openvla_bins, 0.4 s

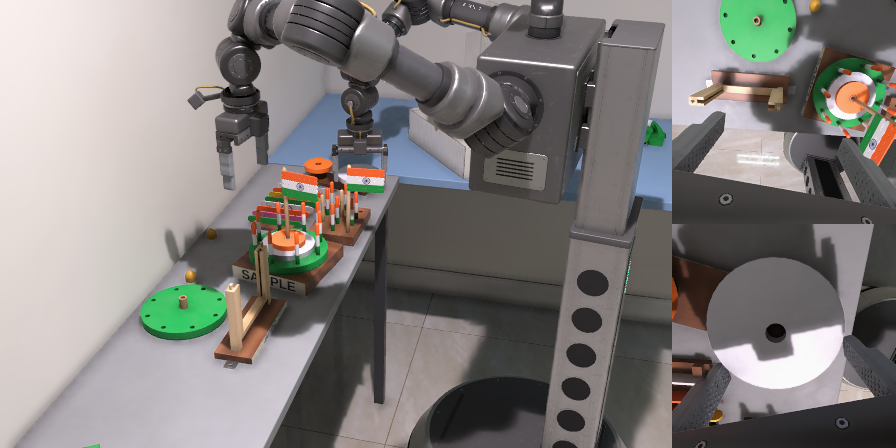R 61 -123 2039, 1 88 47, 100 -1 -1, 110. L -166 -100 1474, 2 88 47, 42 -44 80, 110. Base. Camera 908, -2 -88 -47

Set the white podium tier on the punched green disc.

128 128 128 130 128 128 241 128 128 128 128 128 128 255 128 128 128
